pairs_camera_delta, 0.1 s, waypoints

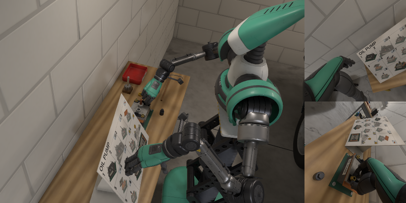R -23 5 1560, -38 60 70, -36 60 -72, 4, tips 13 33 123, 16 60 124, 7 44 72, -10 40 64, -21 39 58. L -16 215 942, -11 74 67, 99 14 0, 96, tips 15 12 123, 21 -106 124, 4 -106 125, -13 -107 122, -28 -104 102. Base. Camera 1132, 11 -74 -67

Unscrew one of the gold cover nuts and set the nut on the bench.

R: position x=+0 y=+0 z=-1 rotation rx=-0.2 ry=+0.2 rz=+0.7 grip=-4 thumb thumb_x=+2 thumb_y=+9 thumb_z=-2 index index_x=+1 index_y=-7 index_z=-2 middle middle_x=+0 middle_y=+0 middle_z=-3 ring ring_x=+0 ring_y=+0 ring_z=-3 little little_x=+1 little_y=+0 little_z=-2 | L: position x=+0 y=+0 z=+0 rotation rx=+0.0 ry=+0.1 rz=-0.1 | base forward=+0 left=+0 turn_left=+0.0
